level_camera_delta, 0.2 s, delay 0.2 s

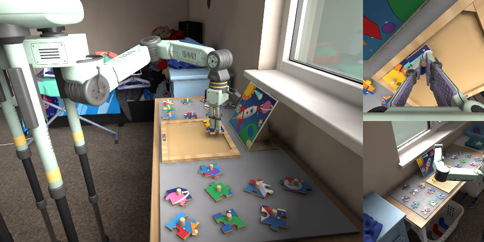R 125 388 836, -1 100 0, -56 0 -83, 9. Base. Camera 452, -1 41 91, 100 3 0

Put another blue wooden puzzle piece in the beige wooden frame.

R500510500500500500498 B500500500
